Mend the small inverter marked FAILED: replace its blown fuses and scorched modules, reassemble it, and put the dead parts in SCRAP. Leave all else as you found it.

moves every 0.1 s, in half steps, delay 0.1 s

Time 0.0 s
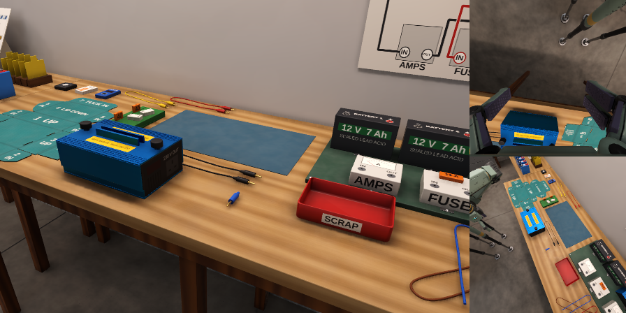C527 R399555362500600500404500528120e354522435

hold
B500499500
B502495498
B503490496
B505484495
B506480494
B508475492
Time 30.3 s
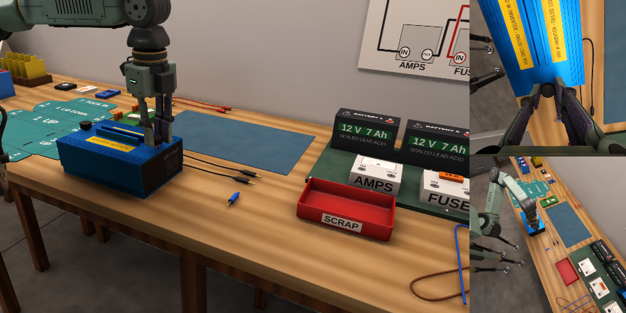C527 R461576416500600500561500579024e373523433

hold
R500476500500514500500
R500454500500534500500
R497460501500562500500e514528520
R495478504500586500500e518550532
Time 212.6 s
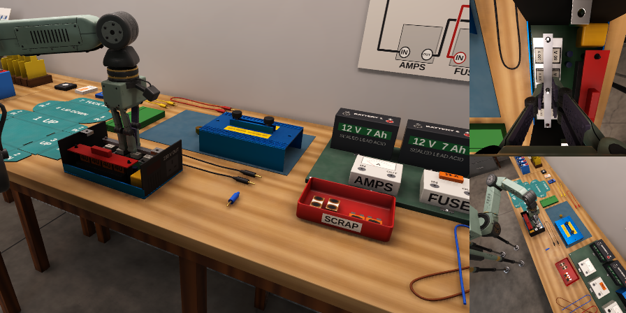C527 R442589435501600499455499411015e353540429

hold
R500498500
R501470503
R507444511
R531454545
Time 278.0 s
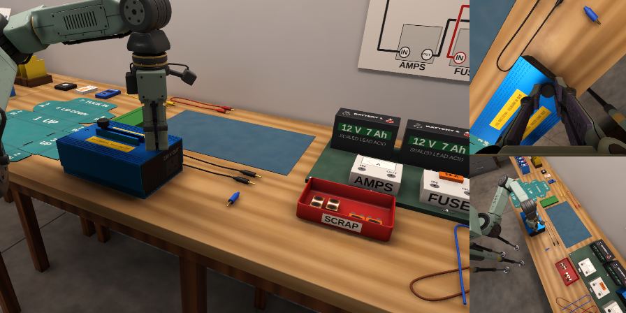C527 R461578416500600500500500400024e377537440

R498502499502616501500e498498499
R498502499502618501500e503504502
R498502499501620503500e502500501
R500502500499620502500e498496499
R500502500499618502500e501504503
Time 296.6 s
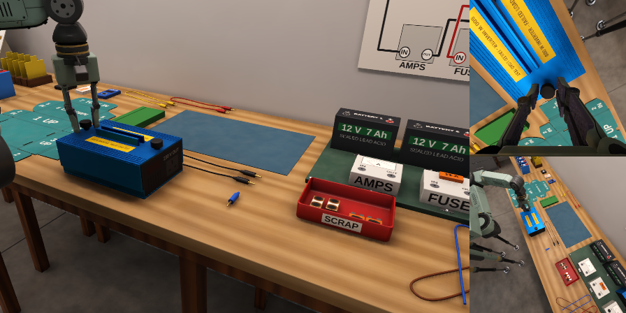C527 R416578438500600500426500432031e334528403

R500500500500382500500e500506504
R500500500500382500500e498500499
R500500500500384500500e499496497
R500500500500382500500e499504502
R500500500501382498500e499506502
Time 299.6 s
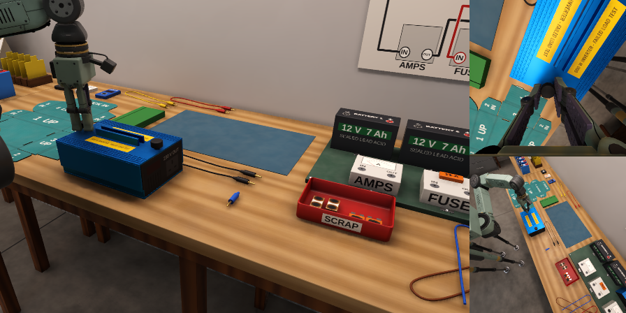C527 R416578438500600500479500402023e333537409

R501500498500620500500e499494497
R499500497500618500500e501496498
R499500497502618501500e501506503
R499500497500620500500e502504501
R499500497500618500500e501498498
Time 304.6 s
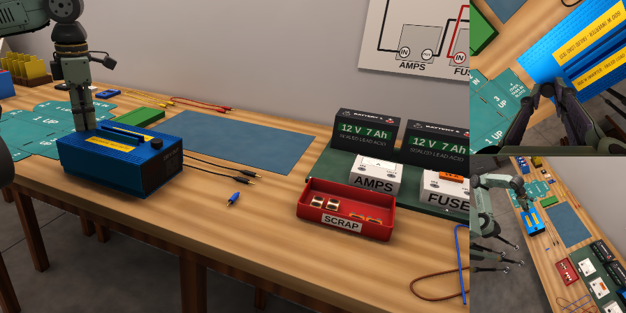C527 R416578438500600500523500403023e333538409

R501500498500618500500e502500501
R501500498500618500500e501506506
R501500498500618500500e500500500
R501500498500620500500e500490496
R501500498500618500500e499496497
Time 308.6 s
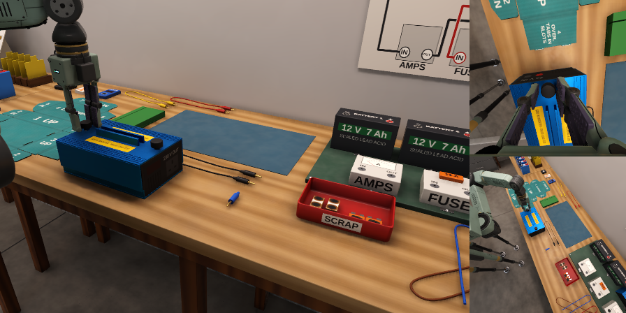C527 R416578438500600500541500591032e333529404

R500500500500570500500
R500502500500608500500e500538523
R501502498500620500500e502520513
R500502500500618500500e501508506
R500502500499620502500e502498501
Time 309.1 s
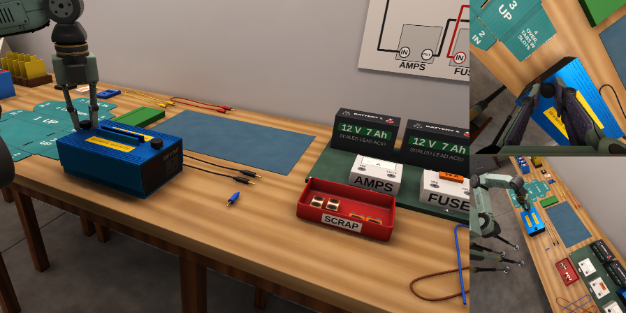C527 R416578438500600500597500523023e333537409

R501502498500618500500e502500501
R501502498500620500500e500510504
R501502498500618500500e502500501
R501502498499620502500e500490496
R501502498499618502500e501494498
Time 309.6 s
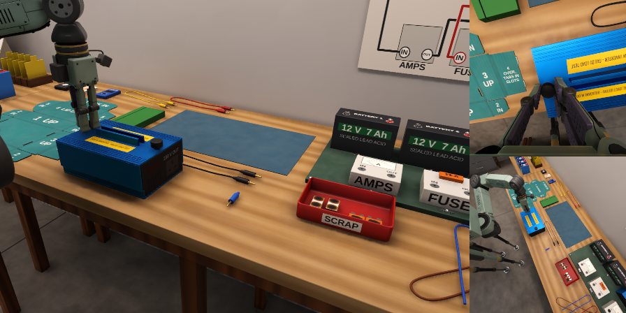C527 R416578438500600500572500430023e333538409

R501502498500620500500e501504503
R501502498500618500500e500500500
R501502498500620500500e501496498
R501502498500618500500e501504503
R499502497500620500500e501506503
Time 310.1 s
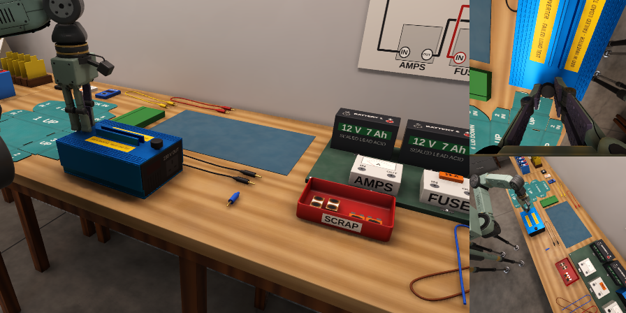C527 R416578438500600500458500409023e333537409

R499502497500620500500e501498498
R499502497502618501500e501490494
R499502497502618501500e501498498
R499502497499616502500e501502503
R499502497499618502500e500498500
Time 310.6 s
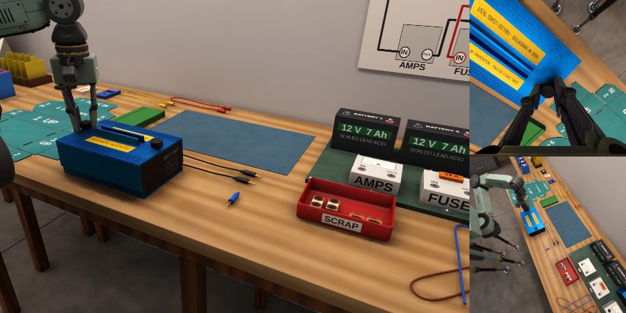C527 R416578438500600501400500500023e333537409

R499502497499618502500e500512507
R498502499499616502500e501508506
R498502499499610502500e503516511
R500502500501568503500
R500502500501524503500
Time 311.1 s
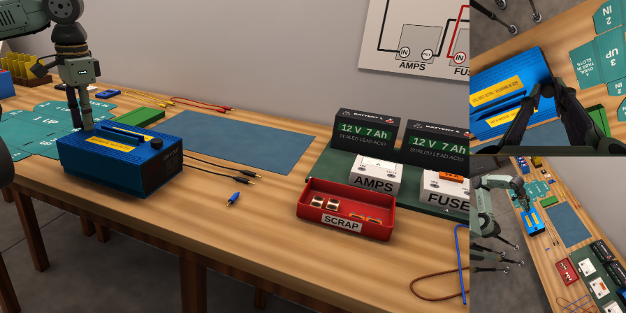C527 R416578438500600500442500582023e333541411

hold
hold
R500502500500450500510
R500502500500400500508e498442466
R498500499502382501500
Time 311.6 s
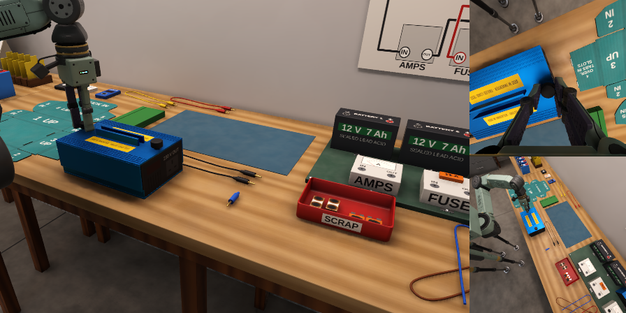C527 R416578438500600500418500558030e333536408

R498498499502380501500
R500500500500384500500e503468480
R500500500500380500500e499496497
R502500501501380498500e497510505
R500500500501382498500e498502499
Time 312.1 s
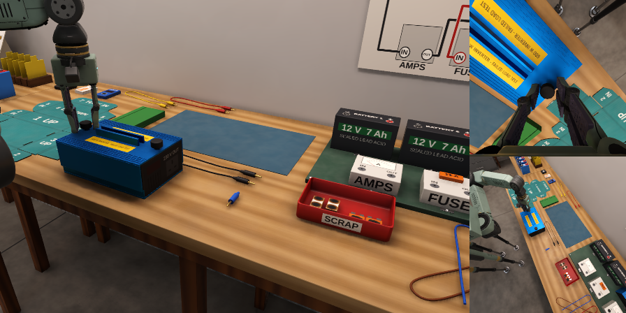C527 R416578438500600501413500451031e334528403

R500500500500380500500e499496497
R500500500500382500500e500500500
R500500500501382498500e499506502
R500500500501380498500e498508503
R500500500500380500500e500498500
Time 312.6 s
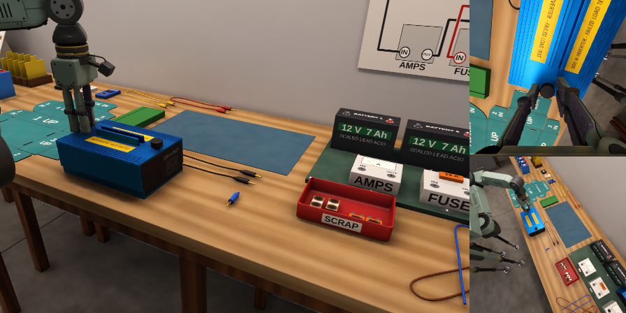C527 R416578438500600501507501400031e333528403

R500500500500382500500e501496498
R500500500500382500500e499504502
R500500500501380498500e499506502
R500500500501382498500e500494496
R500500500500384500500e501494498
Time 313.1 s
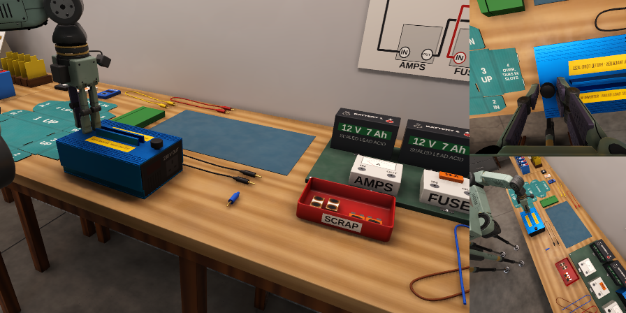C527 R416578438500600501593500463031e333528403

R500500500500382500500e501502503
R500500500500380500500e501504503
R500500500500384500500e499504502
R500500500500380500500e500498500
R500500500501382498500e501498498
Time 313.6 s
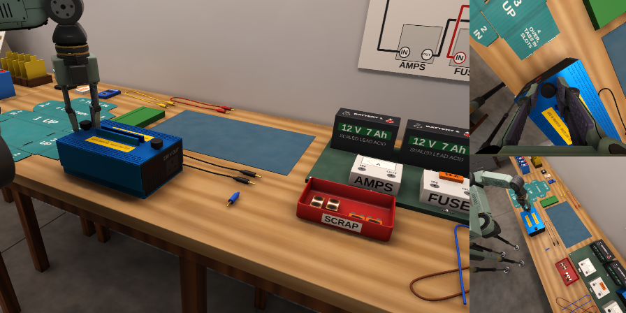C527 R416578438500600500574500567031e334528403

R500500500501396498469e498516508
R500500500500482500500e496544526
R500500500499570502500
R500500500499612502500e500534523
R501500498500618500500e499510506
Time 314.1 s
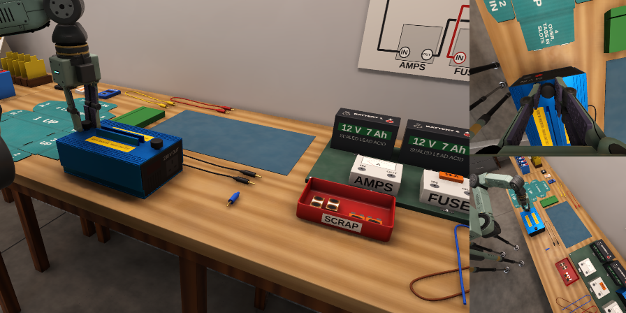C527 R416578438500600500577500564024e333537408

R500500500500620500500e500510504
R500500500500618500500e502504501
R501500498499618502500e499494497
R501500498499620502500e501500503
R501500498499618502500e501506506
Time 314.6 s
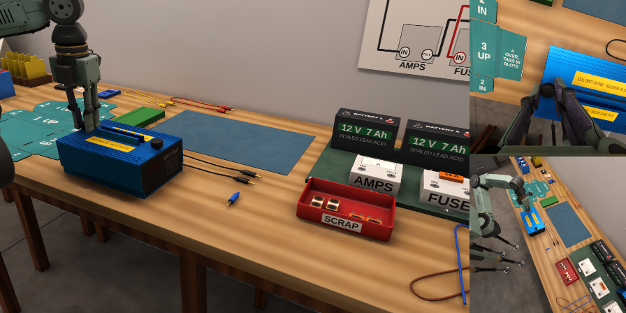C527 R416578438500600501591500458023e333538409

R501500498499618502500e502498501
R501500498499618502500e500496500
R501500498499620502500e501492498
R501500498500620500500e500500500
R501500498500618500500e499496497
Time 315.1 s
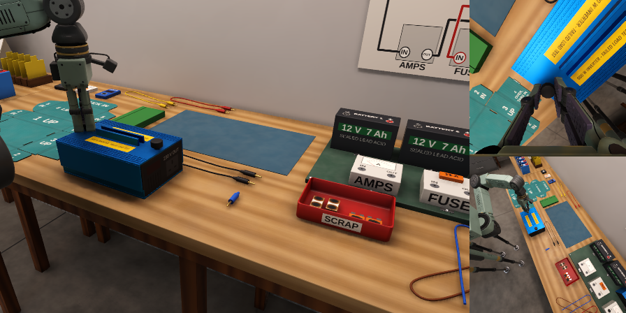C527 R416578438500600500502500400023e333538409

R501500498500620500500e501496498
R501500498500618500500e501504503
R501500498500618500500e501504503
R501500498500620500500e500498500
R501502498500620500500e501504503
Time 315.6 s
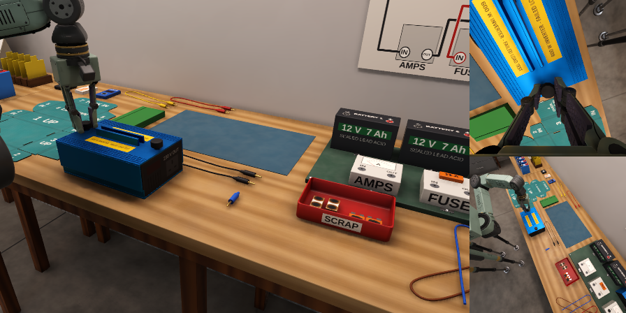C527 R416578438500600500410500456023e333538409

R499502497502620501500e502502501
R499502497502618501500e502494497
R501502498499618502500e501502503
R500502500499618502500e501506506
R500502500499612502500
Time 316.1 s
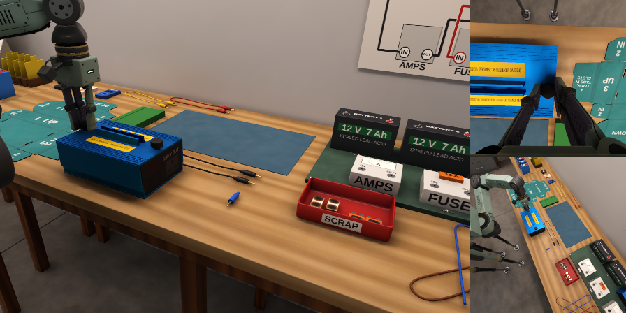C527 R416578438500600500422500562023e333539409

R500502500499568502500e502524515
R501502498500524500500
hold
hold
R500500500500452500510
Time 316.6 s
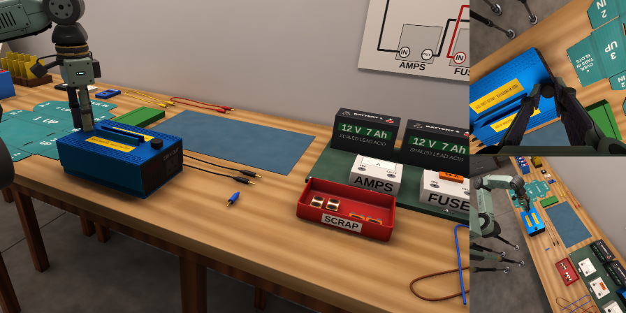C527 R416578438500600500444500583023e333542411

R500500500500400500508e498444468
R500500500500384500500
R498500499500380500500
R498500499500380500500e503462476
R500498500500396500490e500500500
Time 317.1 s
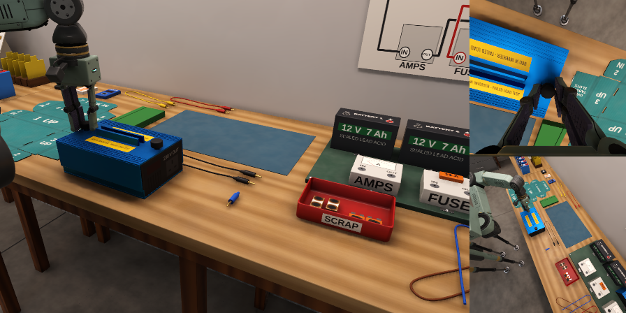C527 R416578438500600500400500493031e334528403

R502498501500480500469e496540526
R500500500500570500500
R500502500500610500500e498540522
R500502500500620500500e501526514
R500502500500620500500e500514507
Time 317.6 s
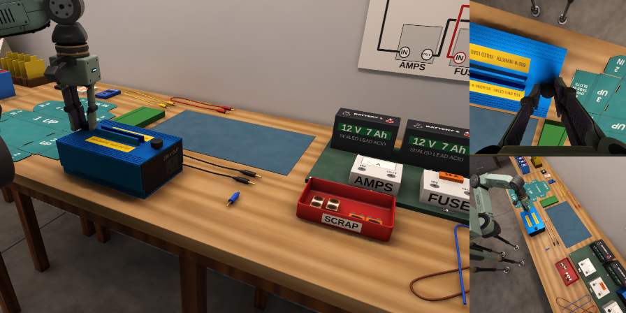C527 R416578438500600500405500532024e333537408

R500502500500610500500e501518510
R500502500502570501500
R500500500500526500500
hold
hold
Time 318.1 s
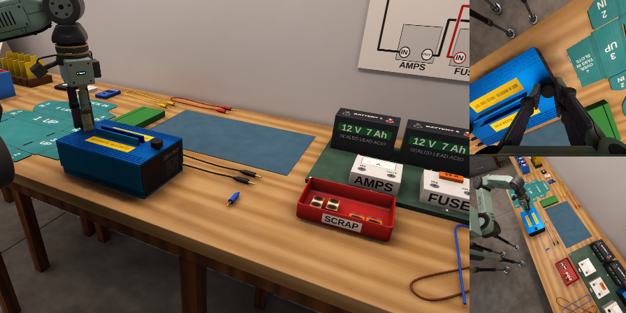C527 R416578438500600500443500582023e333541411

R498500499500502500513
hold
hold
hold
R502496501
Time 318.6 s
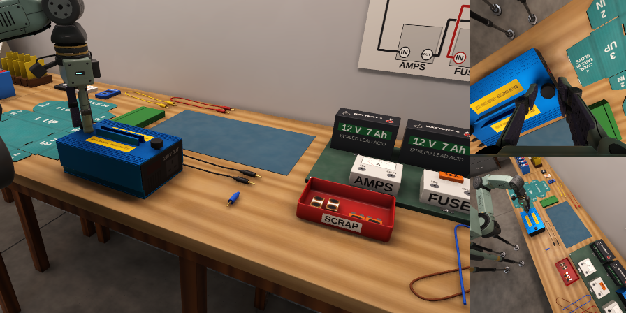C527 R416578438500600500444500583036e333541411

R500468500
R499436497500500500515
R498410487
R498400473499500502523e516442486
R494436452e501460475
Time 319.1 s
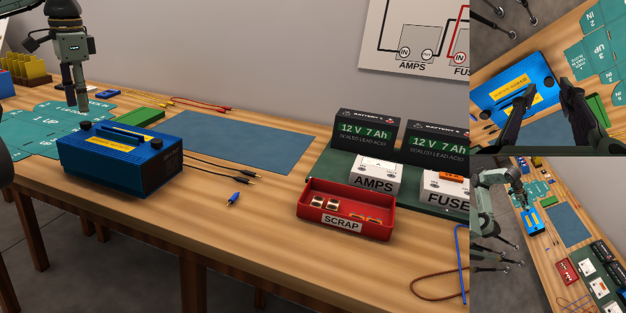C527 R416560435500600500444500583051e336532409

R492474441e487484471
R493498458
hold
hold
hold
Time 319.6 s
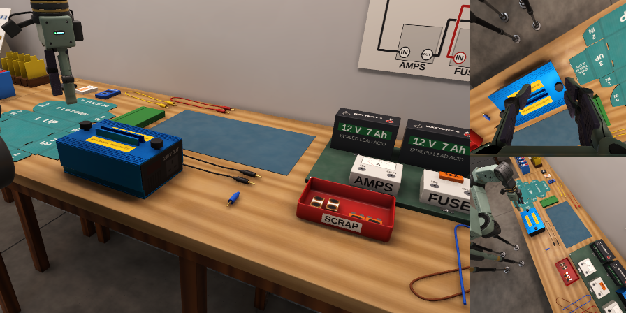C527 R414557427500600500444499583060e334530405

hold
hold
hold
hold
hold
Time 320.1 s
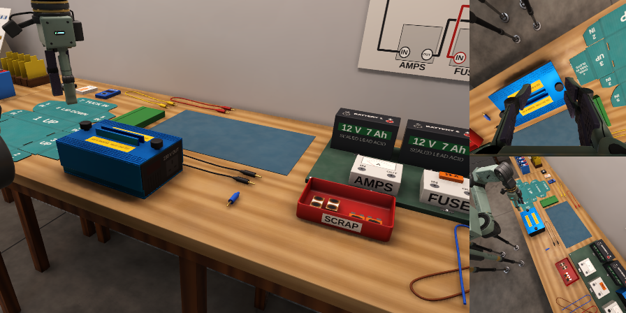C527 R414557427499600500444500583060e334530405

hold
hold
hold
hold
hold
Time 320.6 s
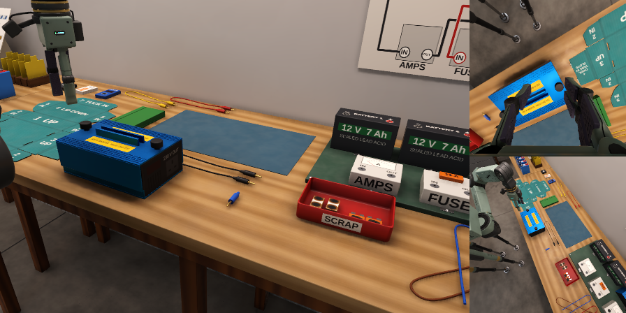C527 R414557427499600500444500583060e334530405

done
